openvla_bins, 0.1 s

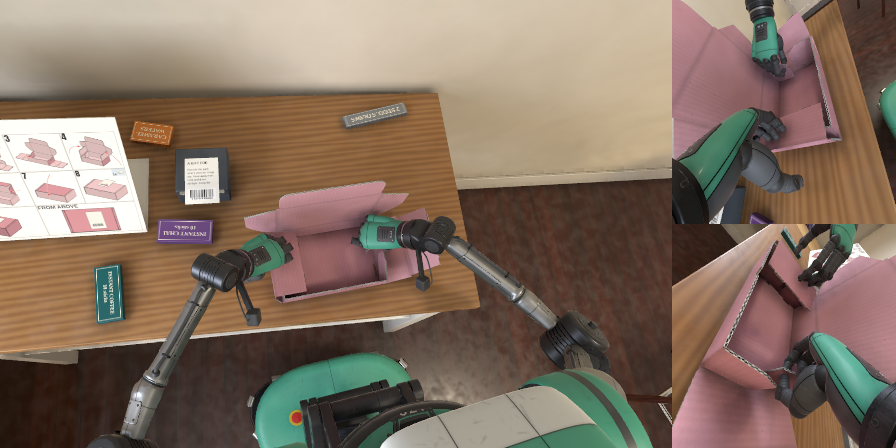R 75 41 1132, -16 6 99, -99 -8 -15, 0, tips 17 37 106, 19 51 107, 7 45 61, -10 43 56, -22 42 51. L -151 97 1029, -18 26 95, -83 48 -29, 68, tips 15 -4 124, 21 -91 125, 5 -84 122, -12 -92 122, -28 -93 108. Base. Camera 1105, 13 -32 -94

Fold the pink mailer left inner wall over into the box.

128 128 128 128 128 128 0 128 128 128 128 128 128 128 128 128 128 128 128 128 128 128 128 128 128 128 128 128 202 128 128 128 128 128 129 128 127 128 128 128 128 128 128 128 128 128 128
